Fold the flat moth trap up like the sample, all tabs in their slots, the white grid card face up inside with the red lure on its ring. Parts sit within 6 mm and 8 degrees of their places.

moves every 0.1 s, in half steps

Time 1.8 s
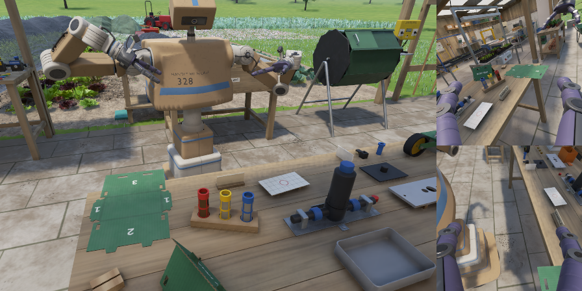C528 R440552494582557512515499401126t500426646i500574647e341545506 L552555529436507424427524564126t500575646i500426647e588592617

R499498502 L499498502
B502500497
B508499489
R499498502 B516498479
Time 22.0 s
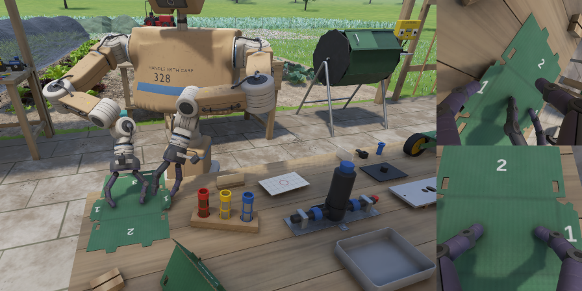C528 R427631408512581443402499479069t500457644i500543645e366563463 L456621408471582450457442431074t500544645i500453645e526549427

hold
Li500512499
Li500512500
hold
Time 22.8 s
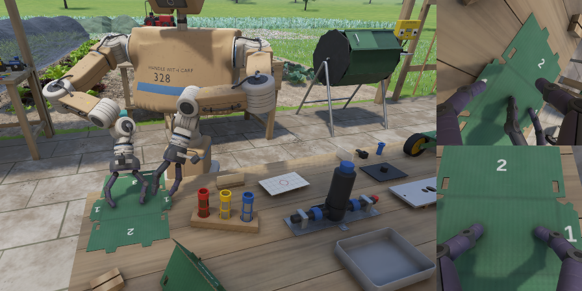C528 R427631408512581443402500479069t500456645i500542645e366563463 L457622409471582450458442430064t500544645i500463645e527549427

L519520503i500502500
L510522503i500494500
L504516502i500492500
L501506503i500494500
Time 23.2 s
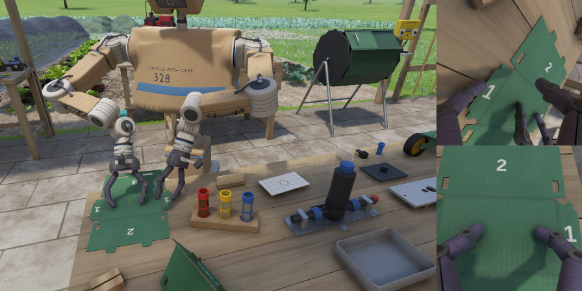C528 R427631408512581443402500479069t500456645i500542645e366563463 L459626409471581450458442430067t500544645i500460645e529551428

Li500496500
hold
Ri500501502
Rt500497501 L494498499
L486498497
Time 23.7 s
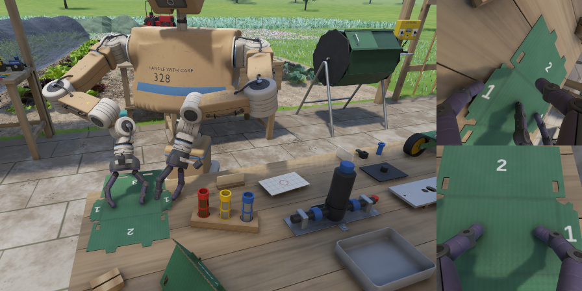C528 R427631408512581443402500479069t500457645i500543645e366563463 L458626409471581450458442430069t500544645i500458645e529552428

L485492499
Rt500497500i500501501 L487486499i500499501
L486478501497500505500i500501501
L481472501494500506500
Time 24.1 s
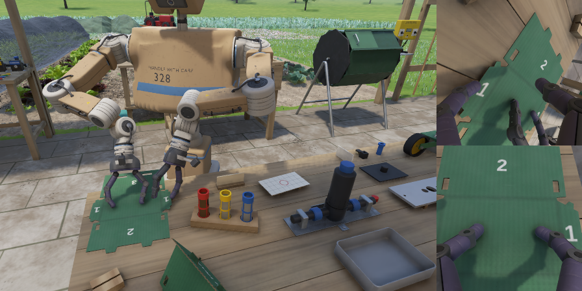C528 R427631408512581443402499479070t500457645i500544645e366563463 L456623408470581449458441431075t500544645i500453645e527550428

L475472500494500506500i500505500
L466478500i500507500
L461486497i500509500
Ri500497501 L457494495i500511501
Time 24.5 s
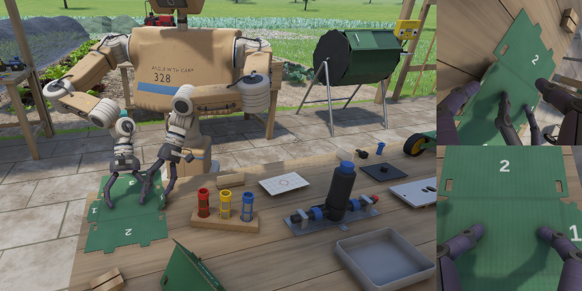C528 R427631407512581443402499479075t500457645i500549646e366563463 L451619407469580448458440432073t500544645i500454644e523548428

Rt500497501i500497502 L462504495i500510501
Rt500508499i500483500 L469514494
Rt500518497i500471497 L477514496
Rt500525495i500462493 L483516498i500502501
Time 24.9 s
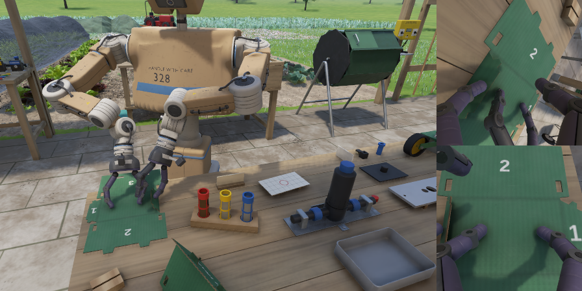C528 R427631407511581443402499479058t500467643i500542645e366563463 L445622406469579448459439432066t500544645i500461645e518550429

Rt500518497i500465494 L489514499i500500501
Rt500501500i500483498 L491514500i500499501
Rt500490503i500505502 L496508500i500498500
Rt500474504i500527504 L499502502i500497500
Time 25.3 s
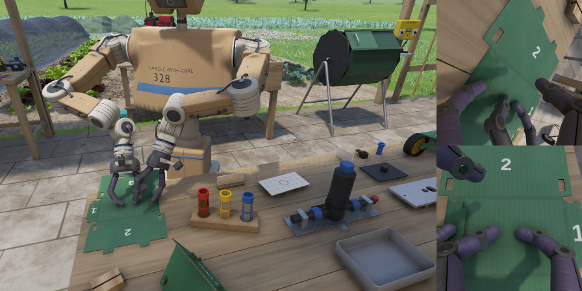C528 R427632407512581443402500479024t500477641i500518642e366563463 L443625405469579448459439432066t500544645i500461646e516552430

Rt500470505i500531504 L504490505
Rt500470503i500532502 L511480506i500496500
R500510504t500477501i500527501 L519476503i500496500
R500510504i500523500 L525476505i500496500
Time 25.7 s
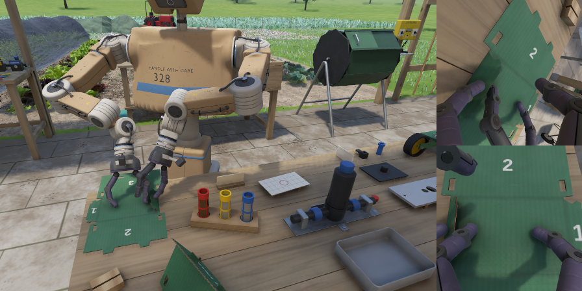C528 R428631408513581443402500479078t500445645i500540643e366563463 L446621406468579447459439432069t500544645i500458646e518550429

R495504504t500494500i500521501e501508503 L534476509
R495498504t500501500i500519501 L540476510i500499500
R493486501502504496500t500506500 L525466509497506496500
R490472497506510489500t500512500i500507500 L498454504494516490500i500501500
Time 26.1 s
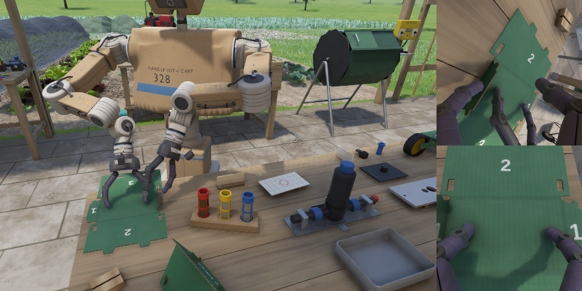C528 R427630408512582444402501480096t500447645i500559645e366564463 L451616407468579448457438434071t500544645i500456646e523548427

R478468490513522477500t500511500i500492501 L482460504487532482500
R466476483518534467500i500486501 L479478505482546474500
R457482479520540459500i500486500 L482494504480554471500
R454482475521542457500i500491500 L480502503479556468500
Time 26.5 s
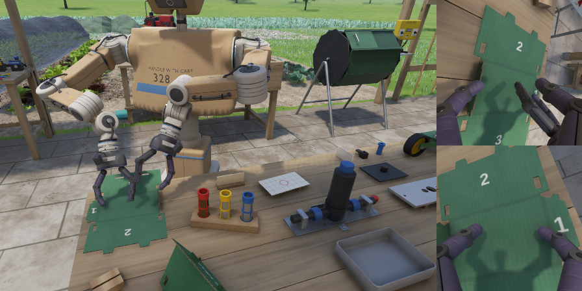C528 R420626404520585451404526505074t500456645i500546645e360562465 L447612407465579449428443461070t500544645i500457646e520542427

R453480474522542455500t500501500 L479508505479558468500e486480501
R452480476524542456500 L478512506479558468500e484480500
R452480476523542458500 L481514506478558470500
R453482474523542458500 L481516506478558470500
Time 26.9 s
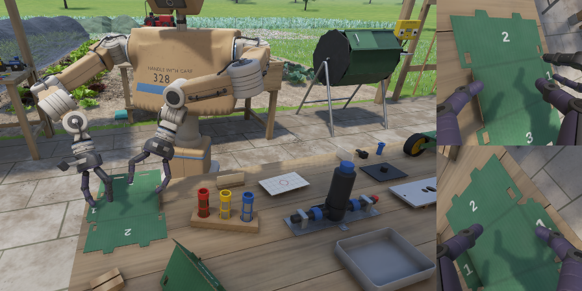C528 R410622398533584458423550539070t500456645i500543645e354561469 L442615408463579451409459503070t500544645i500457646e517538427

R458484477519538460500 L481520506479558468500
R466486483515530469500 L479520505480556471500
R480490491511520481500 L479524505480558471500
R493494496 L481530506481558469500
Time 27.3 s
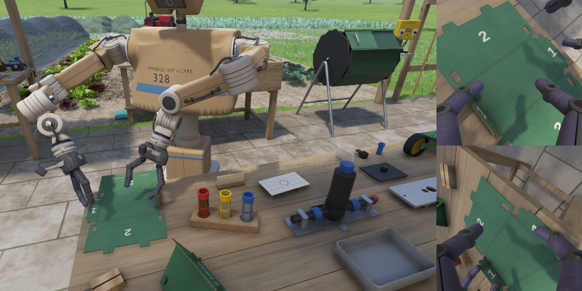C528 R404620395541582459442558558070t500456645i500543645e351561472 L437620409462581455412483544070t500544645i500457646e512536428

L484534505481552472500
L486532504483544477500
L491520504489528487500
hold
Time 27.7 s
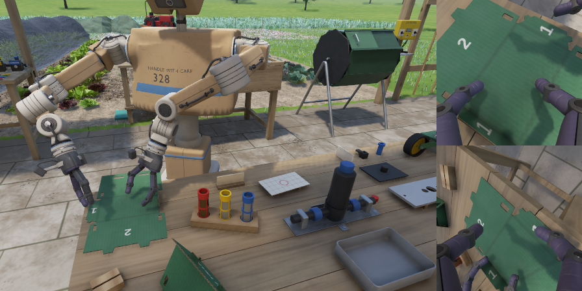C528 R404620395541582459442558558070t500456645i500543645e351561471 L434626409462582457425500567070t500544645i500457646e506536430

hold
L504498502500500500500
R501498503
R496508500498498499500 L495508502500498500500
R490522497498496499500 L488520500500496500500
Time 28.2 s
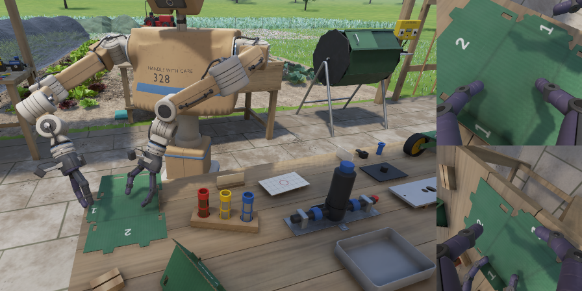C528 R403622394542581459442558557070t500456645i500543645e351561472 L434628409462582457425500566070t500544645i500457646e505537431

R492526498 L488524500500496500500
R500522500 L497522501
R505514503 L504516502
L505514503
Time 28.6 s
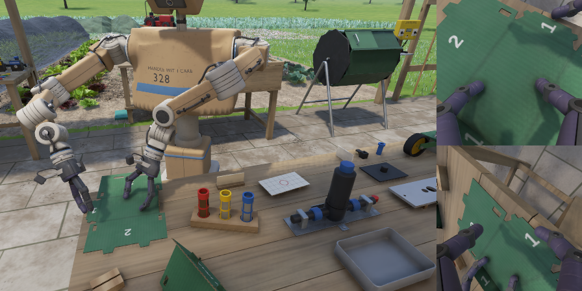C528 R403626394542581459441559556069t500456645i500542645e352563472 L432631409462582456424500565070t500544645i500457645e503540432

R504500502 L504516502
Lt500500499
hold
Lt500499500
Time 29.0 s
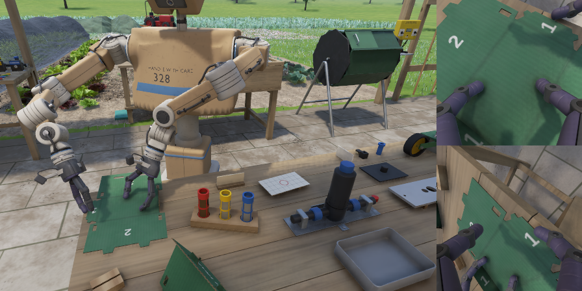C528 R403626394542581459441558556069t500456645i500542645e352563472 L432631409463581456424500565071t500544644i500457644e503541432

Ri500502500 Li500500501
R506498501
R510498503 L505514503
R511498504i500503500 Lt500499501
R513498505 Li500501502
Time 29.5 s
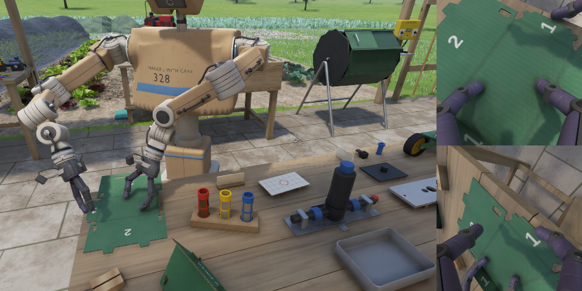C528 R403626394541581459441558556070t500456645i500543645e352563472 L432631409462581456424500565071t500544644i500457644e503541432

R513494505
R512488507i500501501 Lt500499501
R512478507
R512470507500500496500i500497500
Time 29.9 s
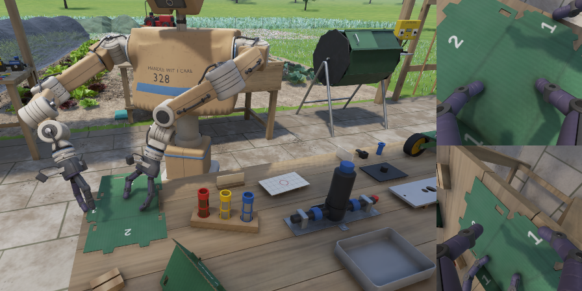C528 R404624394541581459441558556075t500456645i500548646e352562472 L432631409462581456424500565070t500544645i500457645e503541432

R512476507i500495500
R507488504
hold
Li500500502
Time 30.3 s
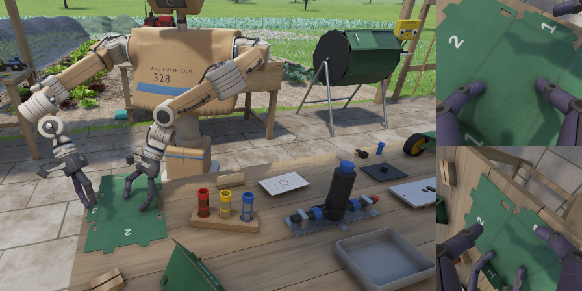C528 R405621395543581459442559556070t500456645i500543646e351562472 L432631409462581456424500565070t500544645i500457645e503541432

hold
hold
R496502503500482500500 Lt500498501
R494508503501462503500
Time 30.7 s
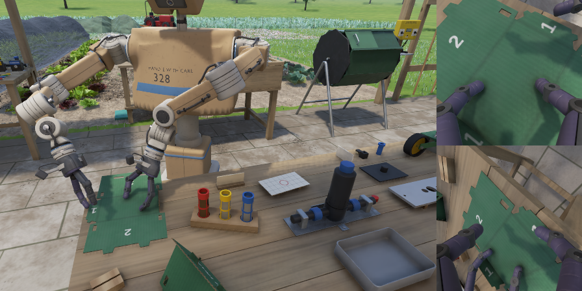C528 R405622395546581463438559551070t500456645i500543646e351561471 L432631409462581456424500565070t500544645i500457646e503541432

R493510505501454503500
R493510505501460503500
R495512504500476500500 Lt500499500
R499514502500490500500
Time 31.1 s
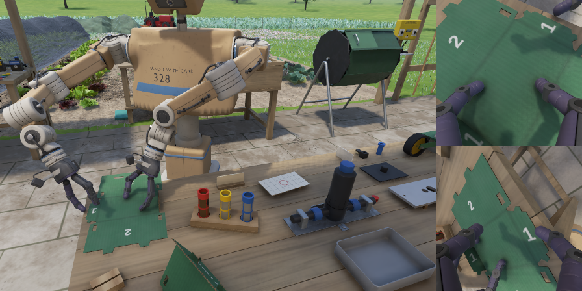C528 R403625396553581474427559535070t500456645i500543646e356557466 L432631409462581456424500565070t500544645i500457646e503541432

R505510503
R508502502 Lt500498500
R511500504 Li500500501
R511500504i500501500
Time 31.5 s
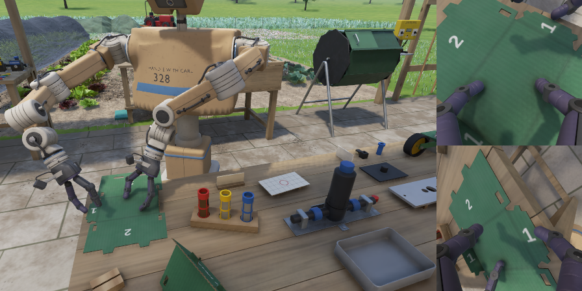C528 R404626396552581475426558535069t500456645i500542645e356557466 L432631409463581456424501565070t500544645i500457646e503541432

R511498504 Lt500498500
R511498504 Li500501501
hold
R509500505 Li500501501
hold
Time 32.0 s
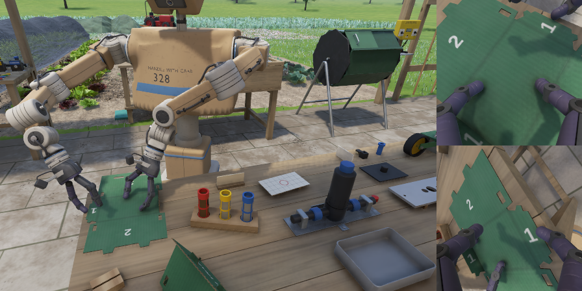C528 R405626396552582474426558534072t500456645i500545645e356557466 L432631409463581456424500565070t500543645i500457645e503541432

hold
R509498505i500498501
R509494505
R511490506i500497501 Lt500499500
R508486507i500495500
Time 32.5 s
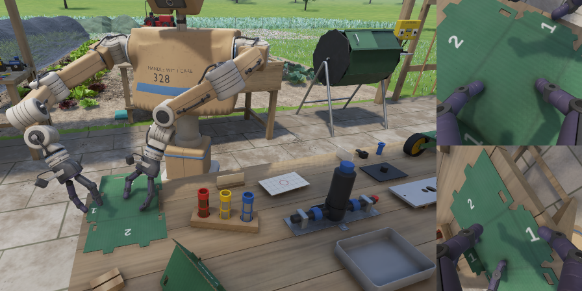C528 R405625396552582474426558534074t500456645i500547646e356557466 L432631409463581456424500565070t500544645i500457645e503541432

R511480506 Li500501501
R511476506500502496500i500492500 Lt500498500
R509482505
Ri500490499
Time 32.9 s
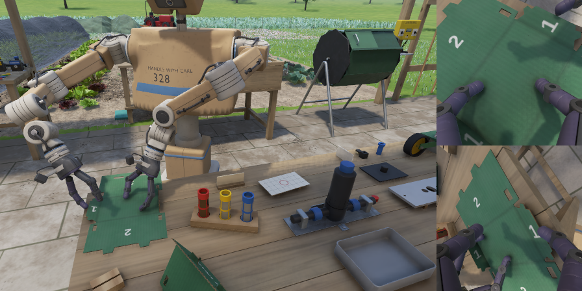C528 R406621397552581474427559535074t500457645i500547646e355556466 L432631409463581456424501565070t500544644i500457645e503541432

R507496504i500490499
Ri500490499
Ri500491500
Ri500491500 Lt500498501
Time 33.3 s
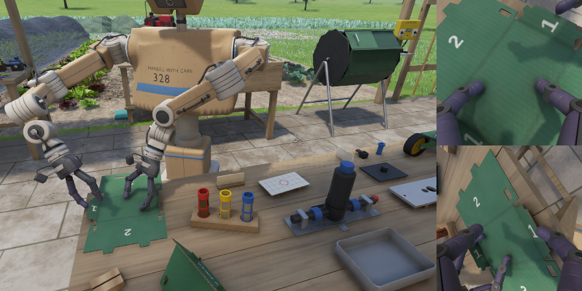C528 R406621397552581474427558535071t500456645i500544645e355556466 L432631409463581456424500565070t500544644i500457645e503541432

Ri500491500
R511494501499500497500
R511490501i500491500
R503496499 Li500502502
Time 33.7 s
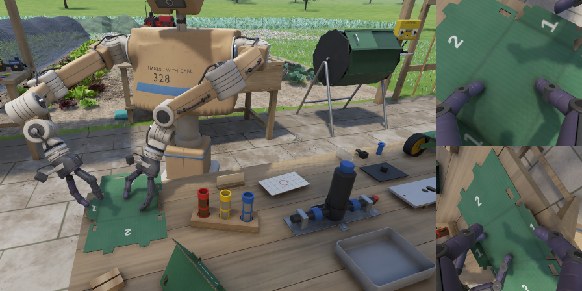C528 R407620397553581474427559535066t500456645i500539645e355556466 L432631409462581456424500565070t500544645i500457645e503541432

R487510495502500501500i500495500
R480522496i500504500
R489526499i500506500
R505522503i500506500
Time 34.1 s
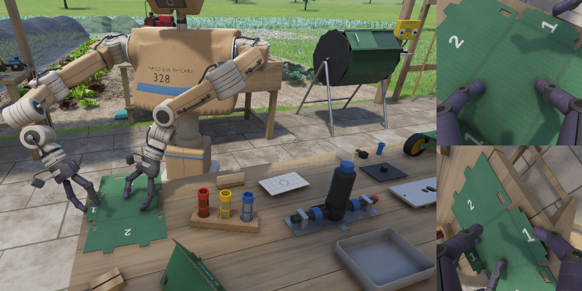C528 R404625396553581475427558535067t500456645i500540645e356556465 L432631409463581456424500565070t500544645i500457645e503541432

R516510504
R518494505 Lt500497500i500501501
R515486506498500499500
R515478506497500496500
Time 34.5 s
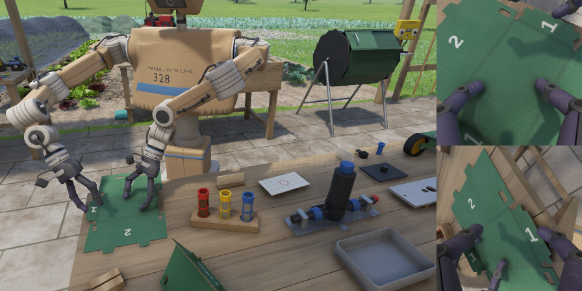C528 R406624397552581474427558535073t500456645i500546645e356557466 L432631409463581456424500565070t500543645i500457645e503541432

R518472508498500492500i500497501
R526472512i500496501
R533480511i500495501
R539490512500500496500i500493501
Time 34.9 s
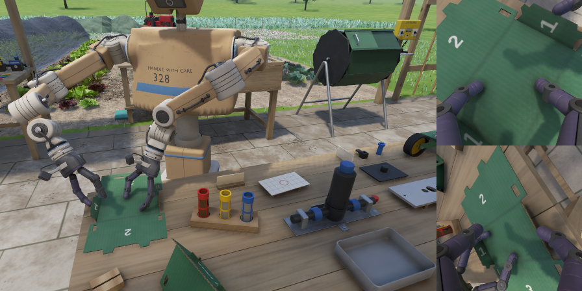C528 R410620398554579473428561534071t500457645i500544645e354557467 L432631409463581456424500565070t500543645i500456645e503541432

R540498510
R534500509
R529506509 Li500502501
R526512507i500496500
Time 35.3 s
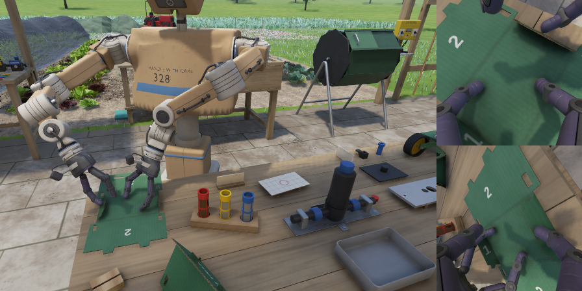C528 R416621400556579473429562534069t500456645i500542646e355559467 L432631409462581456424500565070t500544645i500457645e503541432

R521516507
R516516504i500498500
R511516504
R508510502i500501500
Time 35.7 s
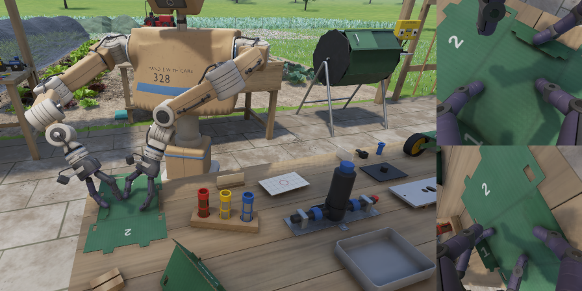C528 R419624400556579473429562534066t500456645i500540645e357561467 L432631409462581456424500565070t500544645i500457645e503541432

hold
R499492502i500503500
R494484499
R486476497i500504500 L505514503
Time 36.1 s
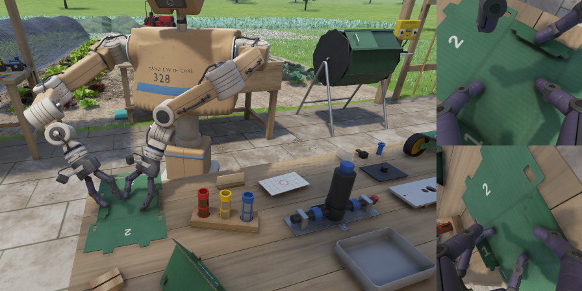C528 R418623400556578473429562534067t500456645i500540645e357561467 L432631409462581456424500565070t500544645i500457645e503541432

R478474495i500504500 L505512503
R467474493 L505508503
R461476492 L505502503t500497500
R464468491501500503500i500501500 L505492503
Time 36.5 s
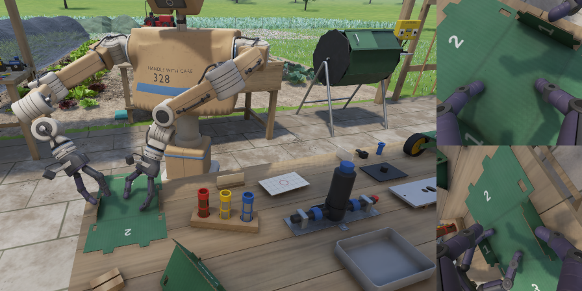C528 R411618398556578473429562534071t500456645i500544645e354558467 L432631409463582456424501565068t500542645i500458646e503540432

R472460494i500499500 L504482502i500502501
R485466499501500503500 L504466502t500501500i500501500
R495482502 L503454504t500502500i500499499
L501462503
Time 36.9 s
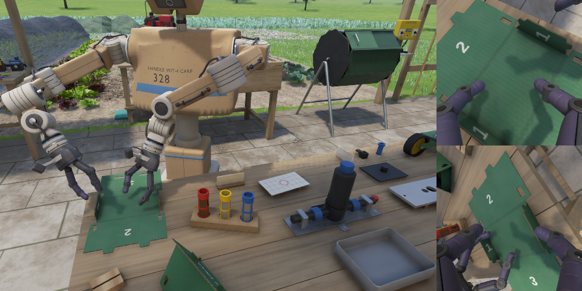C528 R407613397555579473428561534070t500456645i500543645e352553467 L432624409463582457424500565067t500542645i500458646e504536431

hold
Lt500501500i500499500
L504498502
R503498504
hold
hold
L504498502
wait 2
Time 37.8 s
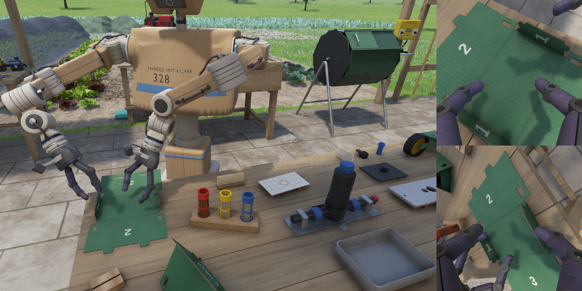C528 R407613397555579473428561534070t500456645i500543645e352553467 L433623409463582457424500565069t500543645i500457645e504535431

R501498523490494515500e489510512 L528470495506484506500t500503501i500497501
R499500547482486529500 L556442490515468510500
R496500569474480538500 L575422484519458515500t500503501i500497501
R494502581471478544500 L582416483523454517500
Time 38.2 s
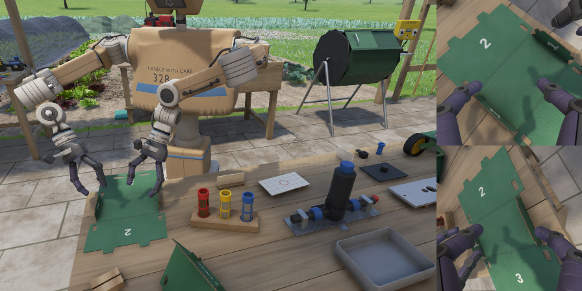C528 R406614405543584468417551521070t500456645i500543645e347555472 L442614407465583457414490550075t500546646i500454646e513529428

R493504587470478545500 L590418486524450518500
R495506588470476545500 L597424489526446519500
R495506588470476545500e485488510 L602442497529444518500e591464497
R496506587470478545500e499472490 L606460506529442518500e594474508
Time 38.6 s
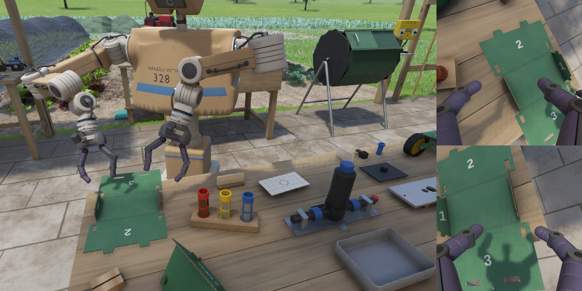C528 R404616422521586454403523498070t500456645i500543645e342555478 L461600405469586460405472512077t500547646i500454647e532521426

R494504577476482539500e514468471 L611472513528440520500
R497502560480484532500e529476459 L614480517530438521500
R500498534489490519500e525484468 L617482516530438521500
Re514492483 L616484518531440519500
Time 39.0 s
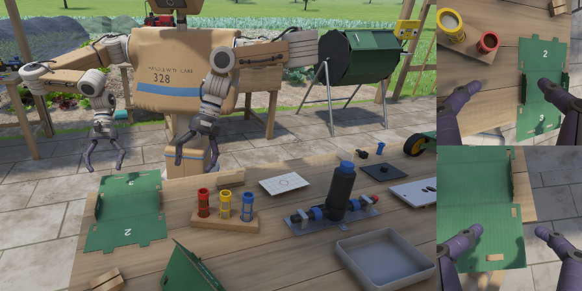C528 R402616434509582443401500486070t500456645i500543645e345550472 L483595408472589465415460466077t500547646i500454647e554519430

R501498503 L614488521531440519500
L613496523530440521500
L615502527528440520500
L616510530528440520500
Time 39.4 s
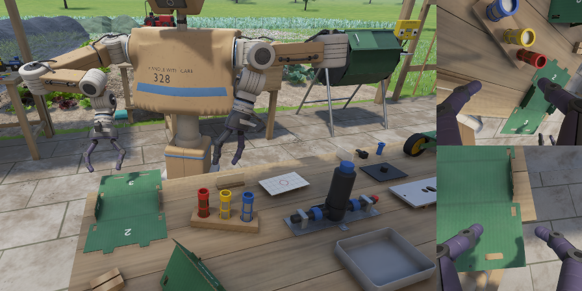C528 R402617434508582444401500486070t500456645i500543645e345550472 L507595412471592472444460428077t500547646i500454647e578522442

L615512531531440519500
L611514531531442519500
L610518533530440521500
L604526534528442520500
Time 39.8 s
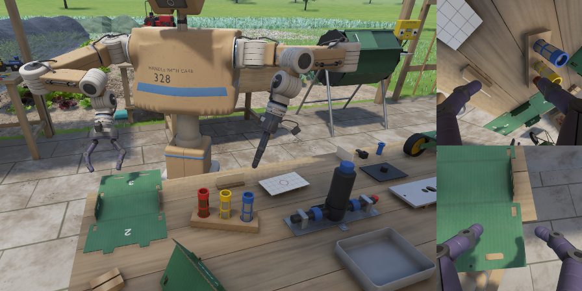C528 R402616434508582444401500486070t500456645i500543645e345550472 L530598419468592478486473405077t500547646i500454647e597529463

L594542540525448516500
L584562546522454514500
L572576551520458513500
L565582552518460512500
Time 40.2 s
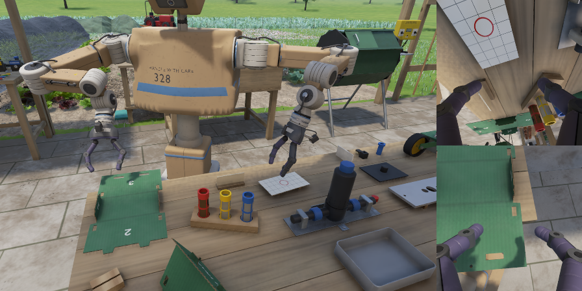C528 R402616434508582444401500486070t500456645i500543645e345550472 L548610428464591482522489403077t500547646i500454647e604534483

L555574546515466510500
L543558537511474508500e503510536
L524532522507486504500e501510519
L509510509502494501500
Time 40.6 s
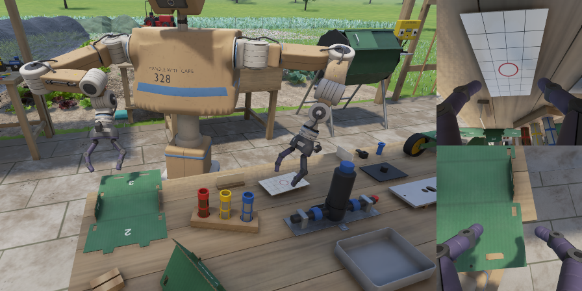C528 R402616434508582444401500486070t500456645i500543645e345550472 L557623435461591483540500408077t500547646i500454647e605536492

hold
L496496503500500500500
hold
hold
L497496501
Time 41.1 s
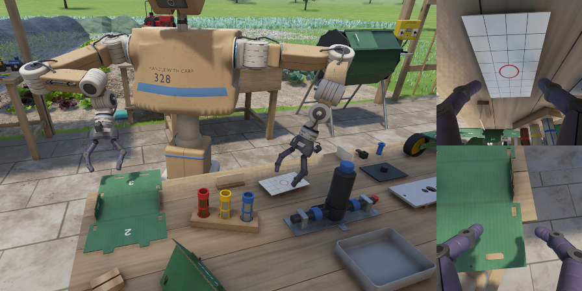C528 R402616434508582444401500486070t500456645i500543645e345550471 L557623435461591483540500409077t500547646i500454647e605536492

R498498504 L493496501
hold
hold
hold
L502510501
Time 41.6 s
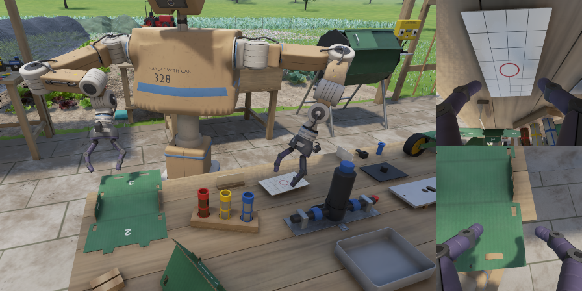C528 R402617434508582444401500486070t500456645i500543645e345550472 L556623435461591483540500409077t500547646i500454647e605536491

L503522499
L503524499
L502518501t500495497i500506495
L499512502t500490492i500512487
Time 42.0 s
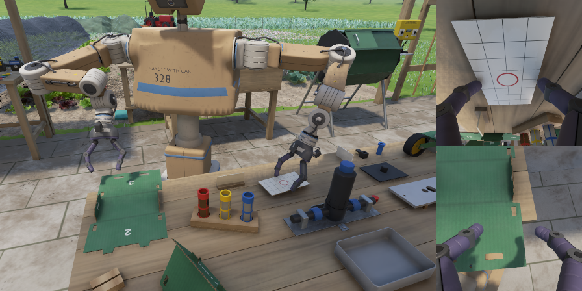C528 R402617434508582444401500486070t500456645i500543645e345550472 L557628434461591483540500408075t500546645i500455646e605536489

L498506504t500488486i500512486
Lt500491496i500504502
L499500502t500494505i500508507
L499498502t500495507i500513506
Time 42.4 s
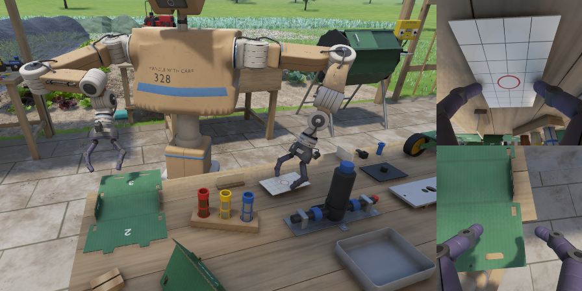C528 R402616434508582444401500486070t500456645i500543645e345550472 L557629435461590483540500408066t500540640i500457641e605536489

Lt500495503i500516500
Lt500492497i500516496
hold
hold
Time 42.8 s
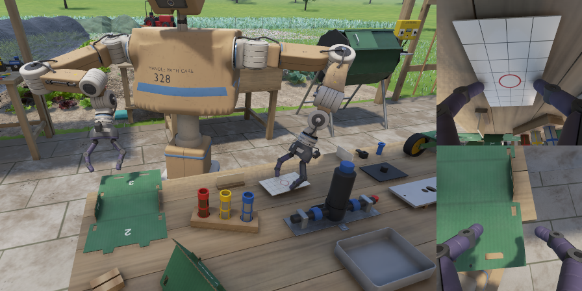C528 R402617435508582444401500486070t500456645i500543645e345550472 L557629435461591483540500409066t500540642i500458642e605536489

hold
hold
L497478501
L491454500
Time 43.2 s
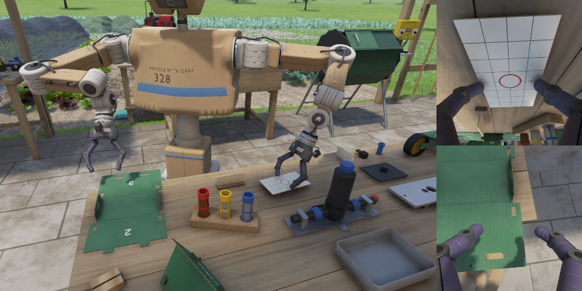C528 R402617434508582444401500486070t500456645i500543645e345550472 L557626434461591483541500409066t500541641i500459641e605536489

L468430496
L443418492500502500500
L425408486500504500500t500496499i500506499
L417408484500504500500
